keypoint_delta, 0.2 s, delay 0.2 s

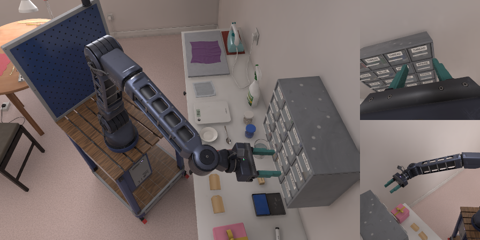R 249 757 393, 98 20 4, 4 0 -100, 63. Camera 808, -4 80 60, 100 6 0

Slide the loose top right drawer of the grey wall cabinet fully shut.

R477495498497500548503500454
